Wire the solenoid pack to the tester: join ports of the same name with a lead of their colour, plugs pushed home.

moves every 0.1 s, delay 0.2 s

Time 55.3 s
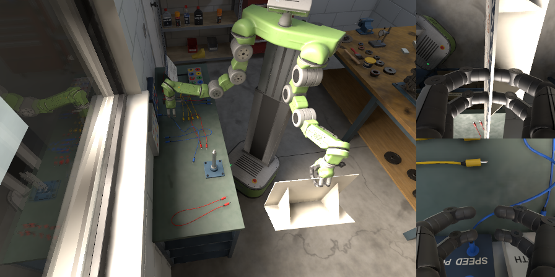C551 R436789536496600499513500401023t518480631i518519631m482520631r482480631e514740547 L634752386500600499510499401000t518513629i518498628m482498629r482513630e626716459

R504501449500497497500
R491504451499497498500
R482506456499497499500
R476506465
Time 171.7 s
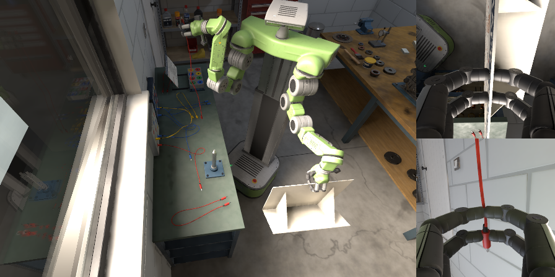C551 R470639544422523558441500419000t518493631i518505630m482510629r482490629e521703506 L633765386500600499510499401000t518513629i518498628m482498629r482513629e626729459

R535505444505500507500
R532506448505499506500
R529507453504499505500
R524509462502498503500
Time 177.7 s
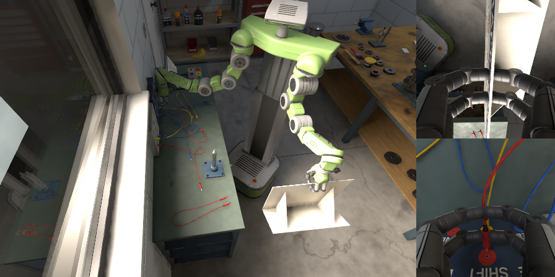C551 R417785566495600500510500400000t518493631i518505631m482510629r482490629e494742558 L633765386500600499510499401000t518513629i518498628m482498629r482513629e626728459

R494497500
R494496500
R495497500
R495497500
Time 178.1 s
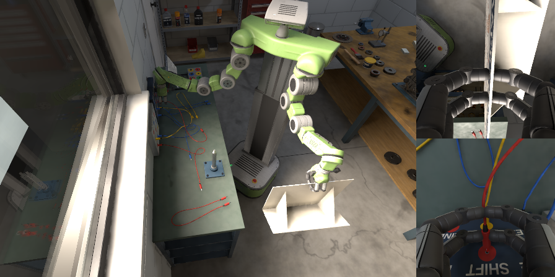C551 R415784565495600499510500400000t518493631i518505631m482510629r482490629e492741558 L633765386500600499510499401000t518513629i518498628m482498629r482513629e626728459

R494497499
R493497499
R493498499
R492497499
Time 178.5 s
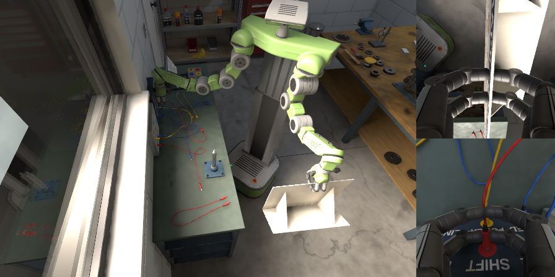C551 R413784565495600500509500400000t518493631i518505631m482510629r482490629e490739558 L633765386500600499510499401000t518513629i518498628m482498629r482513629e626728459

R490497499
R489497499m500470475
Rr500531475
hold
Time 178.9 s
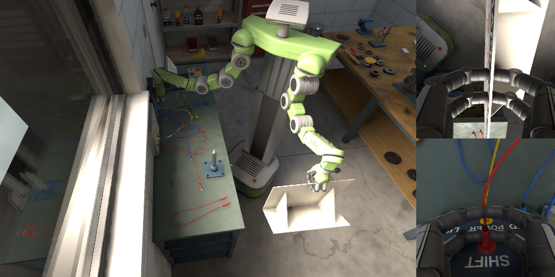C551 R411784565495600499509500400000t518493631i518505631m482510629r482490629e488738558 L634765386500600499510499401000t518513629i518498628m482498629r482513629e626728459

hold
R494497500
R499497500
R503498501
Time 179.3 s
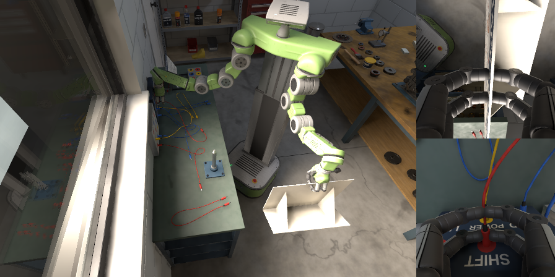C551 R411784565495600499509500400000t518493631i518505631m482510629r482490629e489739558 L634765386500600499510499401000t518513629i518498628m482498629r482513629e626728459

R503498500
R503498500
hold
hold
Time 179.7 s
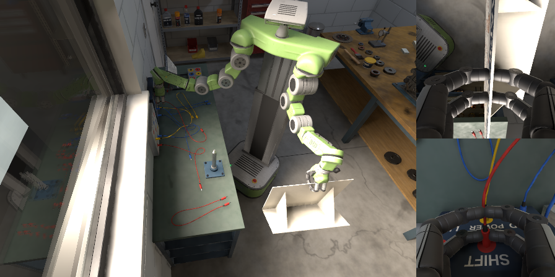C551 R412784565495600500510500400000t518493631i518505631m482510629r482489629e490739558 L633765386500600499510499401000t518513629i518498628m482498629r482513629e626728459

R502498500
hold
hold
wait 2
Rt501517485i500474477m500475481r500526481
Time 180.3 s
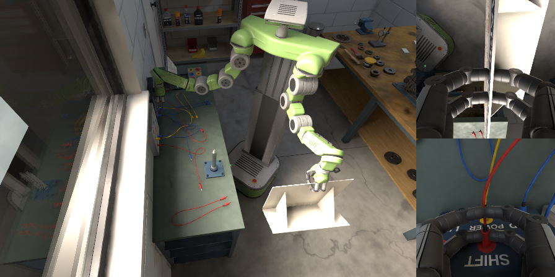C551 R412784565495600499510500400000t518493631i518505631m482510629r482489629e489739558 L633765386500600499510499401000t518513629i518498628m482498629r482513629e626728459

Rt501503494i500492491m500490493r500510493
Rt501490499i500510499m500506500r500495500
Rt501488500i500515500m500509501r500491501
Rt500488502i500516502m500510501r500491502
Rt500495501i500509501m500506501r500494501
R501500501t500499500i500502500m500502500r500498500
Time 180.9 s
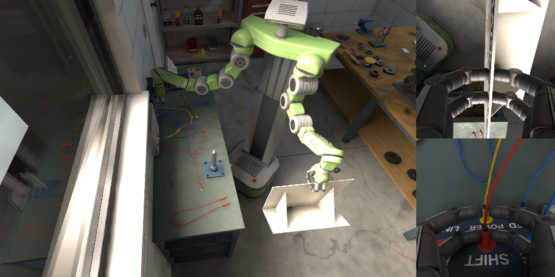C551 R412783565495600499510500400020t519481631i518518630m482518630r482482630e490739558 L633765386500600499510499401000t518513629i518498628m482498629r482513629e626728459

Rt500501500m500499500
Rr500501500
Ri500499500
R502497501
R504494501
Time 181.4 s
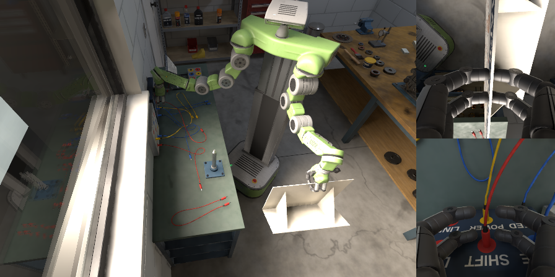C551 R412784565495600499510500400023t519481631i518520630m482519630r482480630e490739558 L633765386500600499510499401000t518513629i518498628m482498629r482513629e626728459

R508488499500502500500
R512482496500503499500
R519477491500507499500
R527476486500511499500
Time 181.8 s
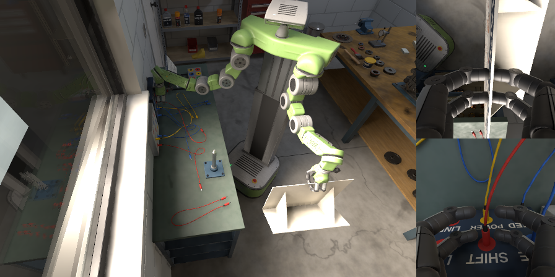C551 R414781565495600500508500400023t519481631i518519630m482519630r482481631e491739557 L633765386500600499510499401000t518513629i518498628m482498629r482513629e626728459

R537479479500515498500
R544484474500519498500
R547494471499521498500
R547505471499521497500
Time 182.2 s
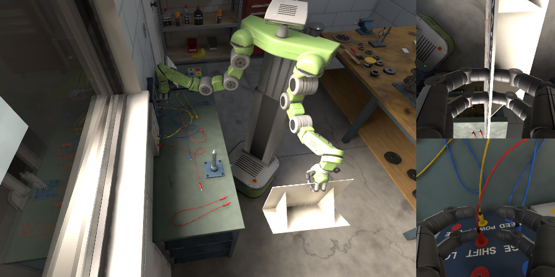C551 R428771557496600501487500401022t519481631i518519630m482519630r482481631e502739554 L633765386500600499510499401000t518513629i518498628m482498629r482513629e626728459

R542519474499519497500
R536530479499516497500
R527537484499513498500
R519537489499509498500
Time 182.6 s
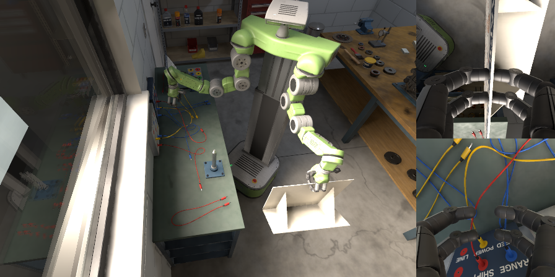C551 R444775547498600501464500407022t519481631i518519630m482519630r482481631e517744550 L634765386500600499510499401000t518513629i518498628m482498629r482513629e626728459

R512529493499506499500
R508520496499503499500
R505510499
R502503501500501500500
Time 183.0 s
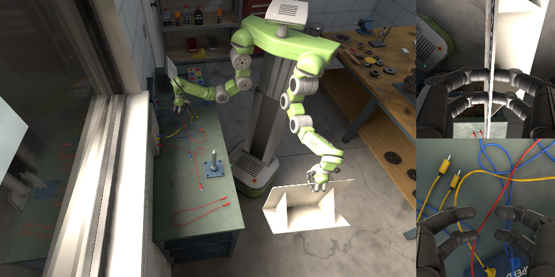C551 R451789542500600500453500412022t519481631i518519630m482519630r482481631e523753549 L633765386500600499510499401000t518513629i518498628m482498629r482513629e626728459

hold
hold
hold
hold
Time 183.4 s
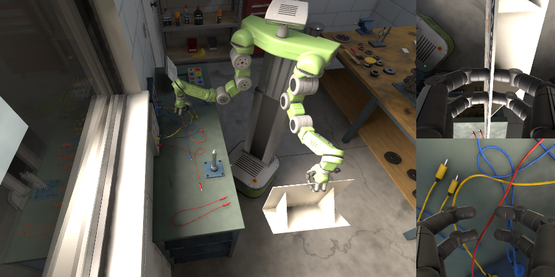C551 R452790542500600500452500412022t519481631i518519630m482519630r482481631e524754549 L633765386500600499510499401000t518513629i518498628m482498629r482513629e626728459

hold
R499500501
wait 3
R501498501 L500497501
R501493501e500494500 L500492501e500493500
R500486500e499486500 L501485501e500486500
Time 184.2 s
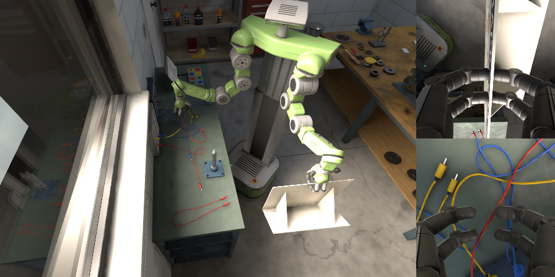C551 R451790542500600500452500412022t519481631i518519630m482519630r482481631e523754549 L633765386500600499510499401000t518513629i518498628m482498629r482513630e626728459

R500478501e499479500 L501477501e500479499
R500473501e499474500 L501471501e500474499
R501472501e499473500 L500470501e500473499
R501474501e499475500 L500473501e500475500
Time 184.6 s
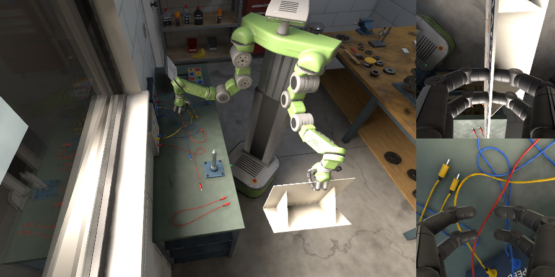C551 R451784542500600500452500412022t519481631i518519630m482519630r482481631e523746549 L633758386500600499510499401000t518513629i518498628m482498629r482513630e626720459

R501477501e499477500 L500476501e500477500
R500478501e499477500 L501477501e500477500
R500477501e499477500 L501476501e500477500
R500479501e500479500 L500478502e500480500
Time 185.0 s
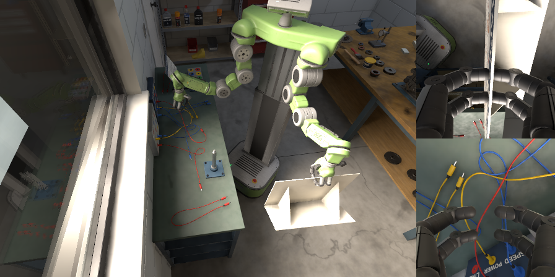C551 R452773542500600500452500412022t519481631i518519630m482519630r482481631e523736549 L633748386500600499510499401000t518513629i518498628m482498629r482513630e626710459

R501486501e501484500 L500485502e499485501
Le500493500
R501499501e500498500 Le500498500
Re500500500
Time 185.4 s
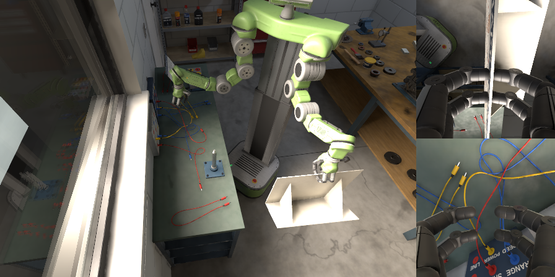C551 R452766542500600500452500412022t519481631i518519630m482519630r482481631e524730549 L633741386500600499510499401000t518513629i518498628m482498629r482513630e626704459

hold
hold
R505502499500502500500 L501497501
R511506495500504500500
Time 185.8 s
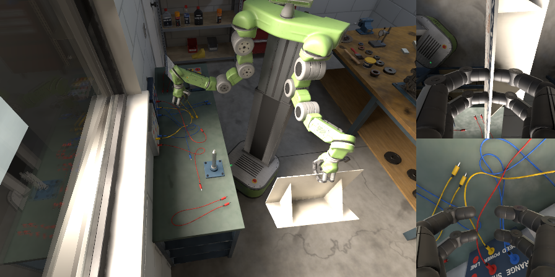C551 R452766542500600500452500412022t519481631i518519630m482519630r482481631e524730549 L633741386500600499510499401000t518513629i518498628m482498629r482513630e626704459

R520513489500509500500e520505499
R528519483500513500500e529507500
R537525476500517500500
R544530472499519500500
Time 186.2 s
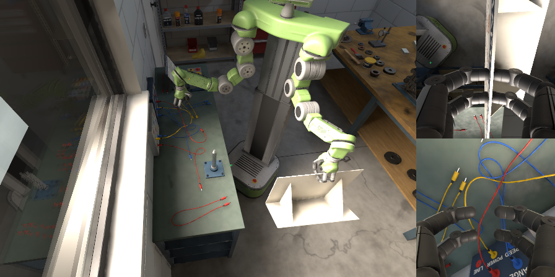C551 R457770538500600500444500417022t519481631i518519630m482519630r482481631e531732549 L633741386500600499510499401000t518513629i518498628m482498629r482513630e626704459

R546531471499521500500
R546532472499521500500
R540528476500519500500
R534523480499516499500
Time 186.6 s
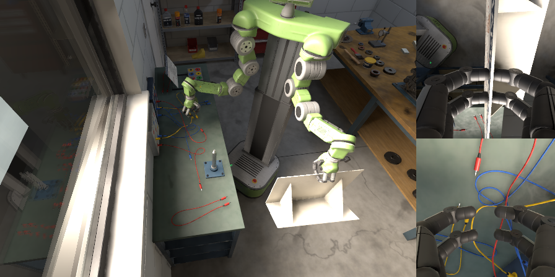C551 R477784525500600500422500438022t519481631i518519630m482519630r482481631e547739552 L634741386500600499510499401000t518513629i518498628m482498629r482513630e626704459

R523516486499512499500
R515510492499508500500
R507505497
hold
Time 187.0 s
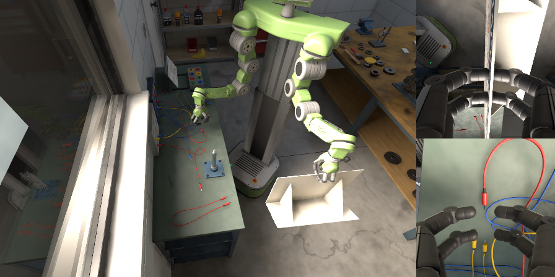C551 R488791519500600501412500453022t519481631i518519630m482519630r482481631e554741556 L634741386500600499510499401000t518513629i518498628m482498629r482513630e626704459

R500500501
hold
R500500501
R501505499
R501512497
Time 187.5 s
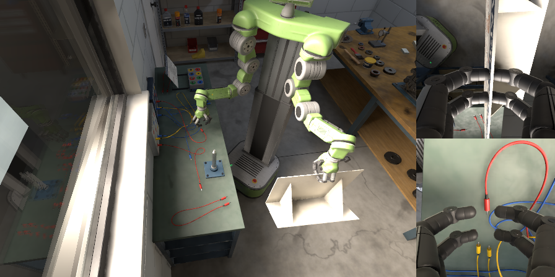C551 R488792518500600500412500453022t519481631i518519630m482519630r482481631e554741556 L634741386500600499510499401000t518513629i518498628m482498629r482513630e626704459

R503523494
R503531491500499500500
R504533492
R502528494499499500500
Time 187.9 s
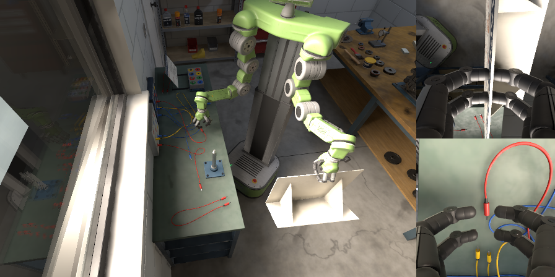C551 R489799516500600500412500453022t519481631i518519630m482519630r482481631e554742556 L634741386500600499510499401000t518513629i518498628m482498629r482513630e626704459

R501522498
R500517500
R501513501
R500508501
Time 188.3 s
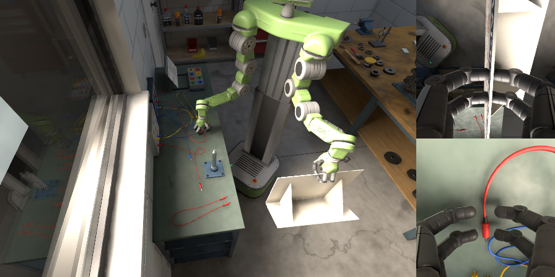C551 R490810513501600500412501452022t519481631i518519630m482519630r482481631e553743556 L633741386500600499510499401000t518513629i518498628m482498629r482513630e626704459

R500505501
R500503501
hold
hold
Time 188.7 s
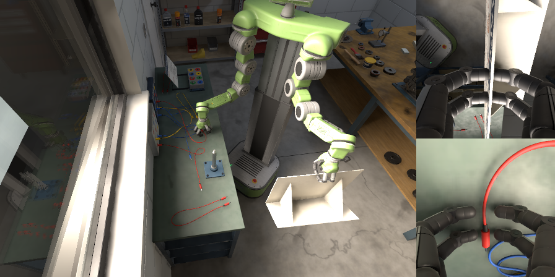C551 R490813513500600500412500452022t519481630i518519630m482519630r482481630e553743556 L634741386500600499510499401000t518513629i518498628m482498629r482513630e626704459

Rt500502500i500498500m500498500r500502500
Rt500504500i500495500m500495500r500505500
hold
R501502502t500503501i500496501m500496501r500504501
Rt500503501i500496501m500496501r500504501
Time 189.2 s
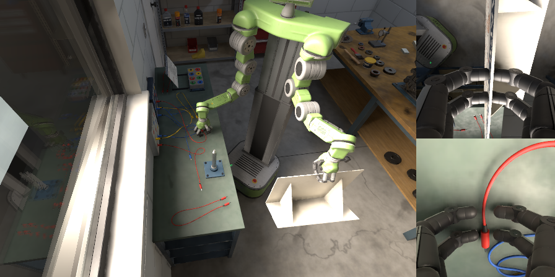C551 R490813513500600500412500452016t519484630i518516630m482516630r482484630e553743556 L634741386500600499510499401000t518513629i518498628m482498629r482513630e626704459

Ri500496501m500496501r500504501
Rt500503500i500495500m500498500r500500501
Rt500504500i500495500m500501500r500499500
Rt500504500i500495500
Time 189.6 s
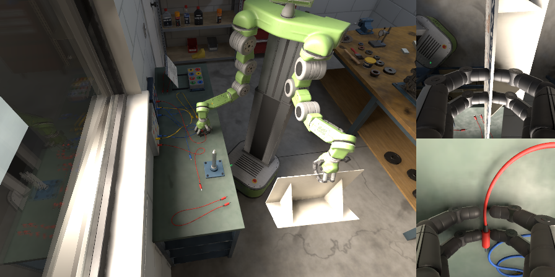C551 R490813513500600500412500452008t519487631i518511631m482513631r482487631e553743556 L634741386500600499510499401000t518513629i518498628m482498629r482513630e626704459

Rt500504500i500495500
Rt500504500i500495500
Rt500501500i500495500 Lt500490493r500482489
Rt500507495i500487492m500487493r500513493
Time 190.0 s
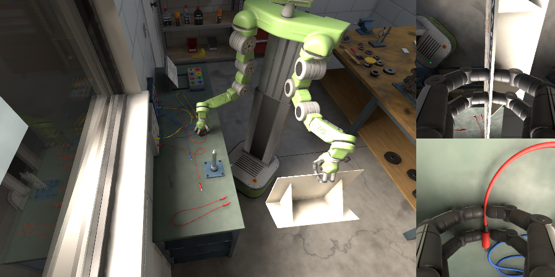C551 R490813513500600500412500452001t519491631i518508631m482513630r482486630e553743556 L634741386500600499510499401000t518513629i518498628m482498629r482513630e626704459

R501503502t500516488i500476481m500475483r500524483
Rt500522482i500469471m500469474r500531474
Ri500470473m500470475r500529476
Rt500518487i500472476
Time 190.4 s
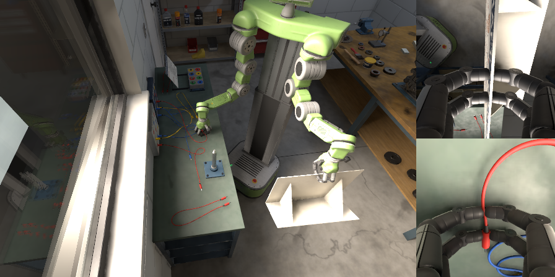C551 R490813513500600500412500452000t519492629i518506629m482511629r482489628e553743556 L634741386500600499510499401000t518513629i518498628m482498629r482513630e626704459

Rm500471477r500529477
Rr500529478
hold
hold
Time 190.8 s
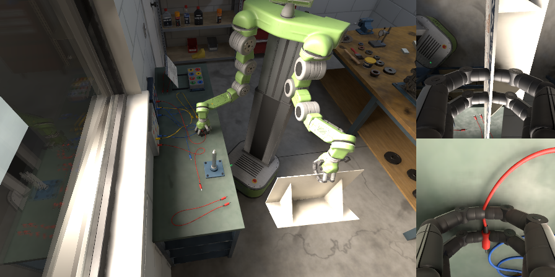C551 R490814513500600500412500452000t519495627i518504628m482510628r482489628e553743556 L634741386500600499510499401000t518513629i518498628m482498629r482513630e626704459

R501500500
R502500498
R503499495i500472475
R505497492
R506492490
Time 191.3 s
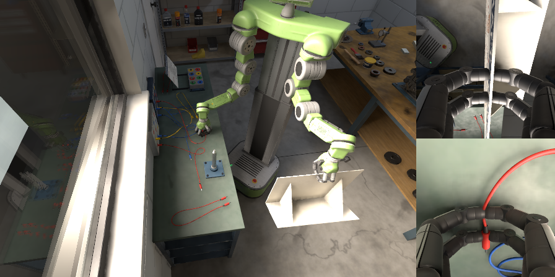C551 R491813512500600500412500452000t519495628i518504628m482510628r482489628e553743556 L634741386500600499510499401000t518513629i518498628m482498629r482513630e626704459

R506487490
R502480492500499500500
R498472493500497500500
R489465492500492500500
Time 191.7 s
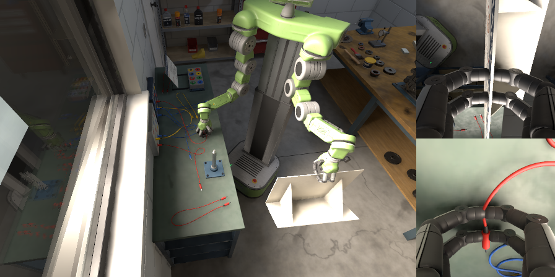C551 R493809508500600500412500452000t519495628i518504628m482510628r482489628e553743556 L634741386500600499510499401000t518513629i518498628m482498629r482513630e626704459

R480462489500487500500
R469462485501481500500
R461464480501475500500
R455466478501472500500
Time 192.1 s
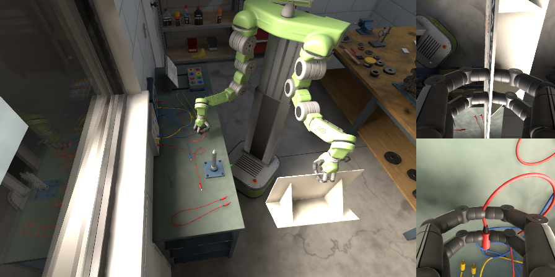C551 R485794503500600500422500437000t519495628i518504628m482510628r482489628e545742550 L634741386500600499510499401000t518513629i518498628m482498629r482513630e626704459

R452467477501470501500
R451468476501469501500
R451468476500469501500
R452467477500469502500
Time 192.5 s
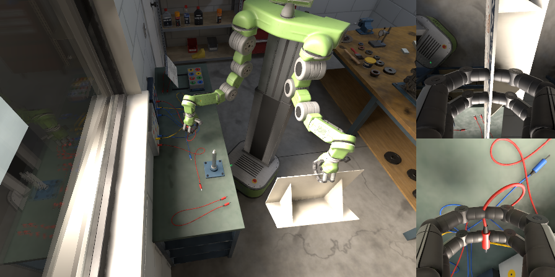C551 R466780493499600502454501411000t519495628i518504628m482510628r482489628e527736537 L633741386500600499510499401000t518513629i518498628m482498629r482513630e626704459

R453468477500469502500
R456474479500472502500
R461481482499476501500
R470491487499482501500
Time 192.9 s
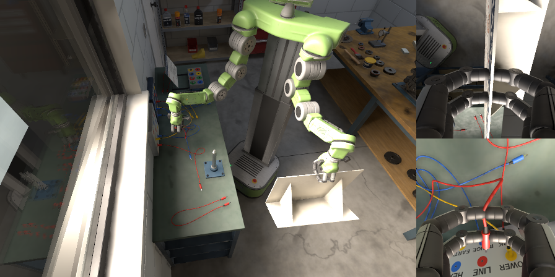C551 R446768483497600501495501400000t519495628i518504629m482510628r482489628e510724526 L633741386500600499510499401000t518513629i518498628m482498629r482513630e626704459

R478499492499488501500
R487505496499494502500
R493506499
R499505501
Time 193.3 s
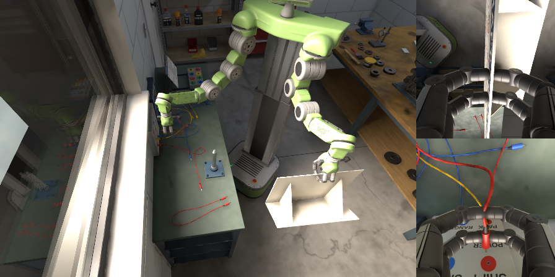C551 R436767478496600500514500401000t519495628i518504629m482510628r482489628e502719521 L633741386500600499510499401000t518513629i518498628m482498629r482513630e626704459

R500502502500500500500
hold
hold
R496499500
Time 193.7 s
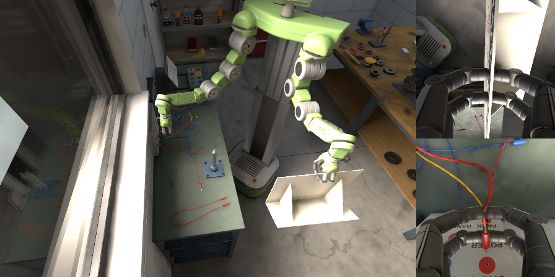C551 R436768479496600500514500401000t519495627i518504628m482510628r482489628e501719521 L634741386500600499510499401000t518513629i518498628m482498629r482513630e626704459

R491499499499500501500
R489498499
R489499500
R491499500
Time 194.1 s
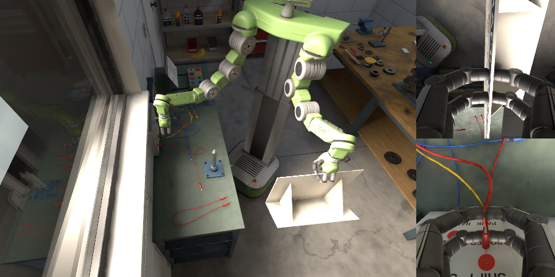C551 R433768478495600499514500401000t519495628i518504628m482510628r482489628e499718521 L633741386500600499510499401000t518513629i518498628m482498629r482513630e626704459

R493499500500500501500
R494499500
R494498500
R494498501
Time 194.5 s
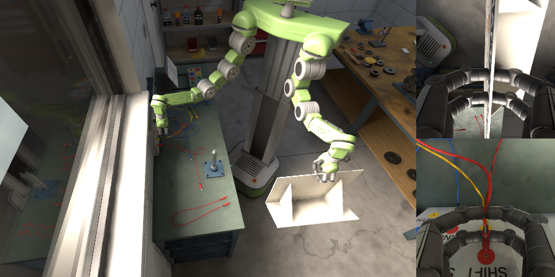C551 R429768477495600499514500401000t519495628i518504628m482510628r482489628e497716520 L633741386500600499510499401000t518513629i518498628m482498629r482513630e626704459

R494499501
R494499501
R495499500
R494498500
